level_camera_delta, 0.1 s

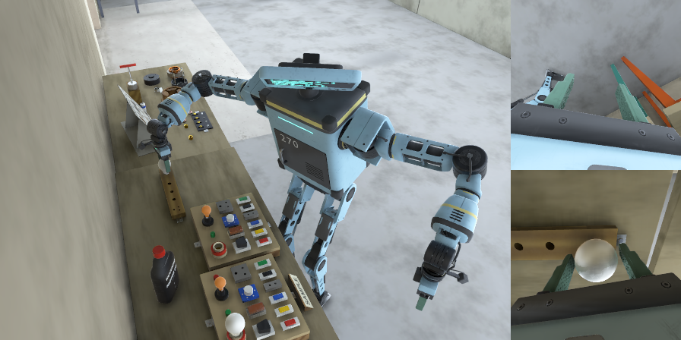R -456 1185 1512, 0 100 0, -52 0 85, 72. L 516 1151 755, 1 100 -1, -51 0 -86, 68. Base. Camera 1258, -1 63 78, 100 2 0

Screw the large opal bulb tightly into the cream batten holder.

R500500500499500501482 L500500500 B500500500
